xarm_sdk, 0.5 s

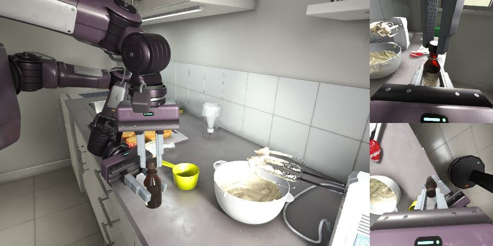R 565 7 185, 0 0 -100, -94 -34 0, 21. L 569 7 114, 84 -48 -26, -50 -87 -1, 35. Camera 716 -378 410, -20 92 -33, 98 21 1
right.set_servo_cartesian([564.9, 7.4, 185.0, -179.9, 0.2, -70.3])
right.set_gripper_position(163)
left.set_servo_cartesian([568.5, 6.7, 114.2, -178.0, -75.2, -31.8])
left.set_gripper_position(269)

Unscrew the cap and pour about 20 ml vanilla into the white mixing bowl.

right.set_servo_cartesian([564.8, 6.6, 201.3, -180.0, 0.2, -63.5])
right.set_gripper_position(0)
left.set_servo_cartesian([568.4, 7.1, 114.6, -179.0, -75.3, -30.8])
left.set_gripper_position(195)
